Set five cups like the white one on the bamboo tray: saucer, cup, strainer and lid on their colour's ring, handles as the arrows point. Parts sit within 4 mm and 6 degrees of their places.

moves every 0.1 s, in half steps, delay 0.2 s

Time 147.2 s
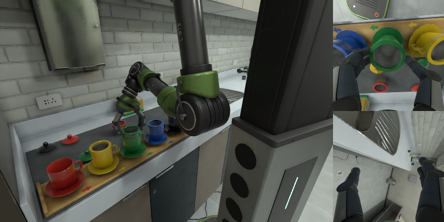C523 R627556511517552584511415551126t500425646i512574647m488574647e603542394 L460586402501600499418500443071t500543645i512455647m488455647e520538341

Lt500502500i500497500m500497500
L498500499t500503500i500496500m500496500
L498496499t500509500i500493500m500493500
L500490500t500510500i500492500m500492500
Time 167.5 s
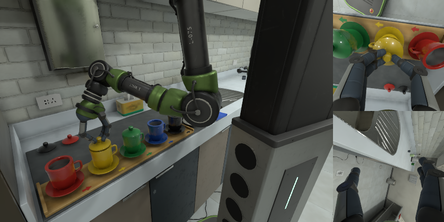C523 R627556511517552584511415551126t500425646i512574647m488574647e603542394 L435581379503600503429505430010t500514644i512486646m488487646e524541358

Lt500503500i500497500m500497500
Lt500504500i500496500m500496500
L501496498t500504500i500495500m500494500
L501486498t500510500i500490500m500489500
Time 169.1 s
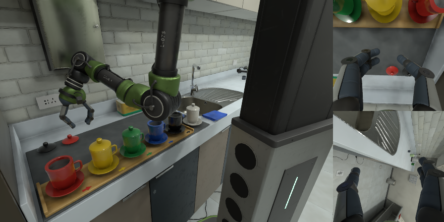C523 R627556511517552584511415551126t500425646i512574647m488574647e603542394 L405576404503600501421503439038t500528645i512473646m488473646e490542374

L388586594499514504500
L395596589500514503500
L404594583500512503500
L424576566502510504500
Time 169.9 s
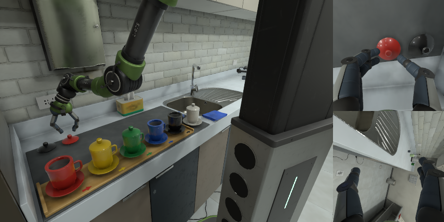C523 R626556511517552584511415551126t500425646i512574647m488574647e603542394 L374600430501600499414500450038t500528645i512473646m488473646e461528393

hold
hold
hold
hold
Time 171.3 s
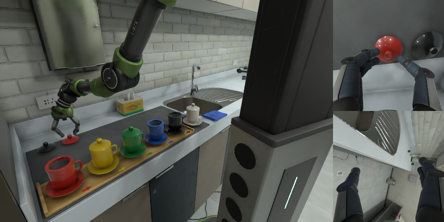C523 R627556511517552584511415551126t500425646i512574647m488574647e603542394 L374607431501600500413500450037t500527645i512473646m488474646e459527395

L501502498t500489500i500511500m500511500
Lt500497499i500502500m500502499
L503498500t500495498i500503499m500504499
Lt500491495i500506497m500507497
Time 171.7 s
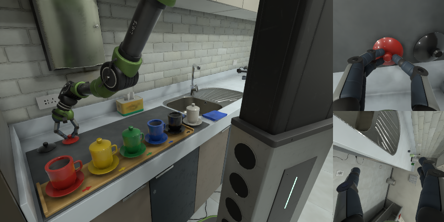C523 R627556511517552584511415551126t500425646i512574647m488574647e603542394 L374608430500600500413500450014t500515646i512484646m488485647e458526395

Lt500489495i500509497m500509497
L503496500t500489496i500510497m500509497
L502486497
L505472494
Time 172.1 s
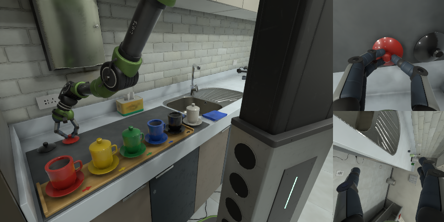C523 R627556511517552584511415551126t500425646i512574647m488574647e603542394 L374608430500600500413500450010t500513644i512485646m488487646e458526395

L512448477
L522424457
L536404427
L547394403501500498500
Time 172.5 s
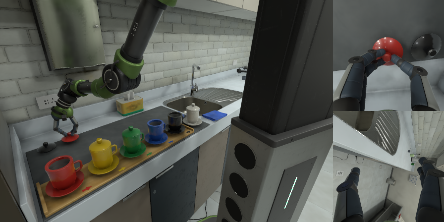C523 R627556511517552584511415551126t500425646i512574647m488574647e603542394 L375603429500600500413500450010t500513644i512485646m488487646e460528393

L558394384
L561400374
L566416367501500498500
L568434361500500497500
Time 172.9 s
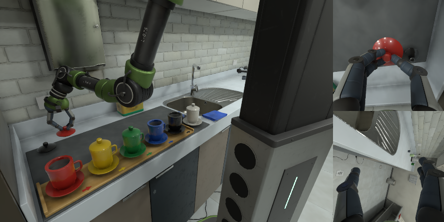C523 R627556511517552584511415551126t500425646i512574647m488574647e603542394 L384584410500600501413501450010t500513644i512485646m488487646e476538380

L570458358501500496500
L571476356
L571490356
L570496358500500497500
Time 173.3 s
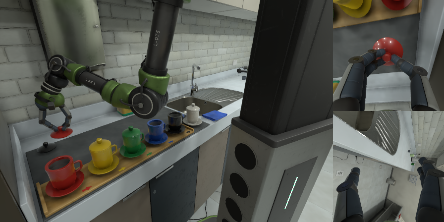C523 R627556511517552584511415551126t500425646i512574647m488574647e603542394 L394576390502600502413502450010t500513644i512485646m488487646e486541373

L564498366
L559500380500500497500
L547506406
L532512434
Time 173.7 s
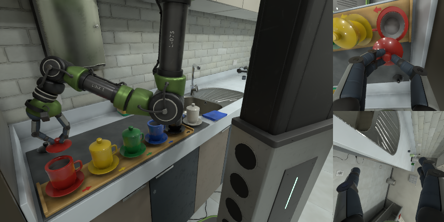C523 R627556511517552584511415551126t500425646i512574647m488574647e603542394 L407575364503600502413504450010t500513644i512485646m488487646e502543366

L517512463
hold
L504502495
Lt500491497i500510496
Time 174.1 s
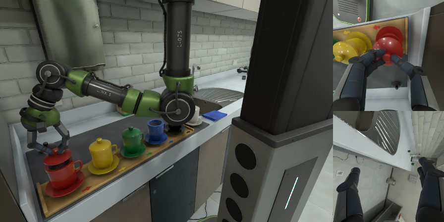C523 R627556511517552584511415551126t500425646i512574647m488574647e603542394 L411577356504600502413504450010t500513644i512485646m488487646e507543366

hold
hold
L500510497
L498520499498500499500
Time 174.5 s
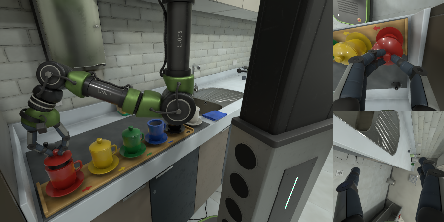C523 R627556511517552584511415551126t500425646i512574647m488574647e603542394 L411577356504600502413504450010t500513644i512485646m488487646e507543366

L498526499
L498524499t500493497i500508497m500506497
L501516498t500498499i500503499m500502499
L501510498t500501500i500499500m500499500
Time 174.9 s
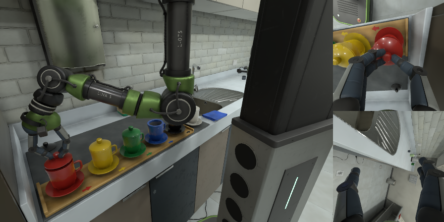C523 R627556511517552584511415551126t500425646i512574647m488574647e603542394 L410581356504600501413504450010t500513644i512485646m488487646e507543366

Lt500502500i500498500m500498500
Lt500503500i500497500m500497500
L501498498t500504500i500496500m500496500
L501494498t500505500i500495500m500495500
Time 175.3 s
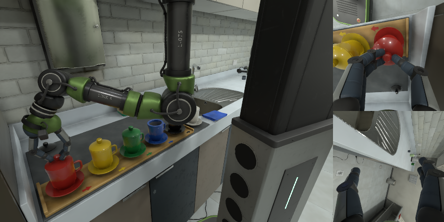C523 R627556511517552584511415551126t500425646i512574647m488574647e603542394 L410582356504600501413504450014t500516645i512483646m488486646e507543366

L501484498t500510500i500491500m500490500
L500472500t500509501m500491501
L496460505m500493501
L486454515500504500500
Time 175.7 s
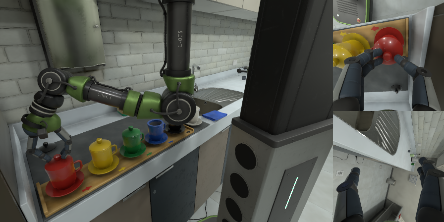C523 R627556511517552584511415551126t500425646i512574647m488574647e603542394 L410581356504600501413504450029t500523645i512477646m488478646e507543366

L465464537502510501500
L442478562502516501500t500501500
L417490585500522503500
L401496603499526502500
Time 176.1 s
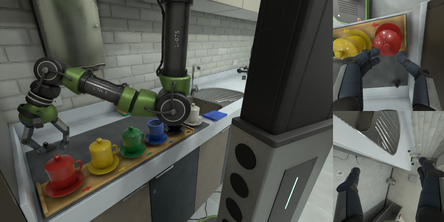C523 R627556511517552584511415551126t500425646i512574647m488574647e603542394 L405574361504600501411504454037t500528646i512473646m488474647e501543366

L391502613500530503500
L390508618500532503500
L390524618502532504500
L392546616502530504500
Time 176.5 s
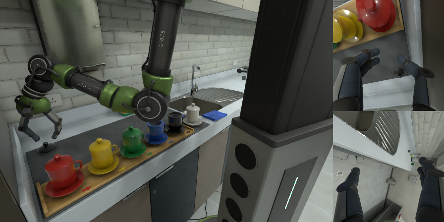C523 R627556511517552584511415551126t500425646i512574647m488574647e603542394 L387575379503600500405503469038t500528646i512473646m488474647e484541369

L395570611502528504500
L399586607502528504500
L405596601502526504500
L412594592501524506500
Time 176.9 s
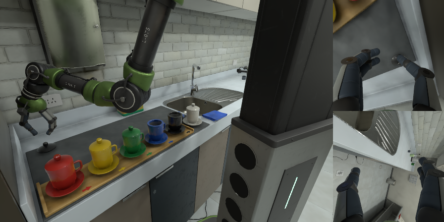C523 R627556511517552584511415551126t500425646i512574647m488574647e603542394 L369585398502600500401502486038t500528646i512473646m488474647e467535377

L432576572502520504500
L453554550502514504500
L475528527
hold
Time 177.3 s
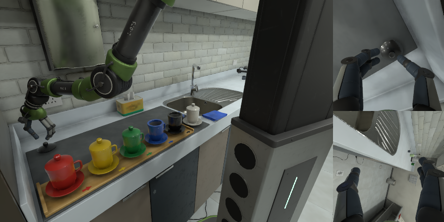C523 R626556511517552584511415551126t500425646i512574647m488574647e603542394 L355599412501600500400501499038t500528646i512473646m488474647e453526384

L502502501500502503500
hold
hold
L501498498
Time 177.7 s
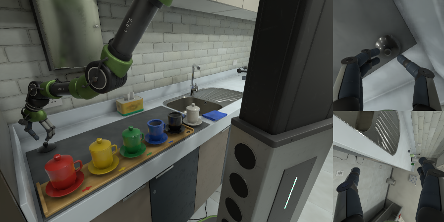C523 R627556511517552584511415551126t500425646i512574647m488574647e603542394 L354600413500600500400500500038t500528646i512473646m488474647e451525385

L501508498
L502526501
L503538500
L502540501
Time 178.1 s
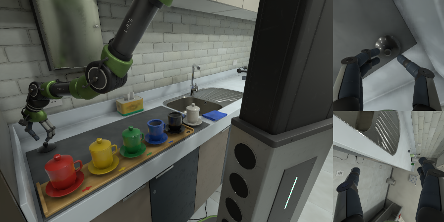C523 R627556511517552584511415551126t500425646i512574647m488574647e603542394 L354602413500600500400500500038t500528646i512473646m488474647e450524385

L501530498t500491500i500507501m500509500
L503518500t500488500i500511501m500512500
Lt500488500i500512500m500512500
Lt500498499i500502499m500502499
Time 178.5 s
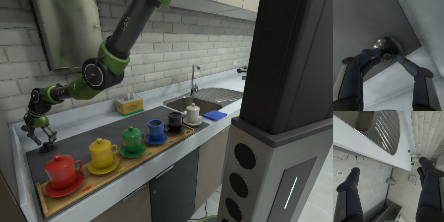C523 R627556511517552584511415551126t500425646i512574647m488574647e603542394 L354608414500600500400500500026t500522646i512478647m488480647e448522386

Lt500494498i500505498m500505498
Lt500499500i500501500m500501500
Lt500493498i500505499m500505499
Lt500490496i500508498m500508498
Lt500487494i500511496m500510496
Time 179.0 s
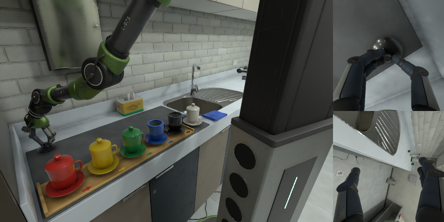C523 R627556511517552584511415551126t500425646i512574647m488574647e603542394 L354609414500600500400500500013t500515645i512484646m488486646e448522386

Lt500488495
L503490500
L504480498t500489496m500508497
L516458502
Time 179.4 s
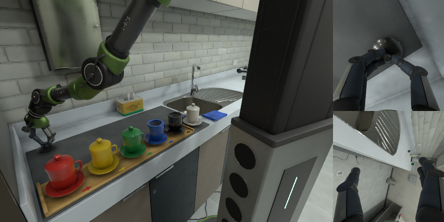C523 R627556511517552584511415551126t500425646i512574647m488574647e603542394 L354609414500600500400500500010t500513644i512485646m488488646e448522386

L540430507500502500500
L574406515501506498500
L605390523501508498500
L630388526501510498500
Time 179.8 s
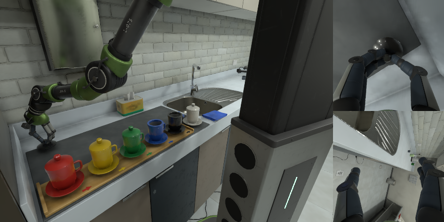C523 R626556511517552584511415551126t500425646i512574647m488574647e603542394 L356603414500600500400500501009t500513644i512485646m488488646e452526385

L643392531500512497500
L652408530500512497500
L657428534500514497500
L661454535500512497500
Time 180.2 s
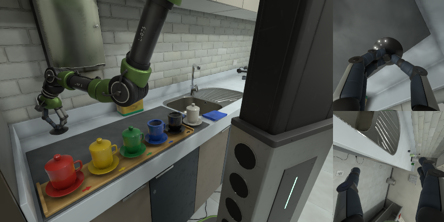C523 R627556511517552584511415551126t500425646i512574647m488574647e603542394 L375585419500600500400500506009t500513644i512485646m488488646e471536381

L663474536500512497500
L664490534500512497500
L665496535500514497500
L665500535500514497500
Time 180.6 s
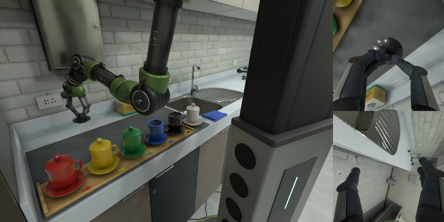C523 R627556511517552584511415551126t500425646i512574647m488574647e603542394 L405575426500600500401500514009t500513644i512485646m488488646e492542375

L664500534500514497500
L663502536500514497500
L663502536501512496500
L663502536501512496500
